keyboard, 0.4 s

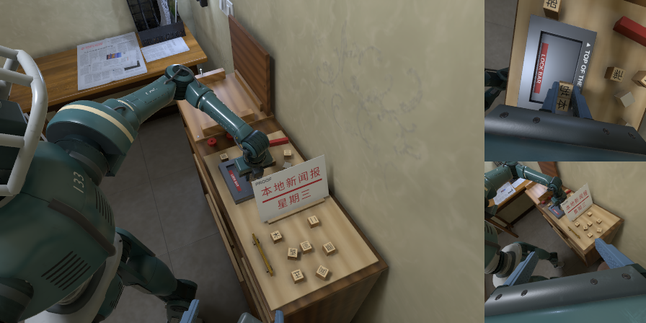R -48 467 128, 3 64 77, 99 10 -12, 110. L -35 809 662, -11 96 25, 93 1 37, 25. Base. Camera 1697, -6 74 67, 100 8 0

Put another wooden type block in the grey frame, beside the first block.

L> s1 z15
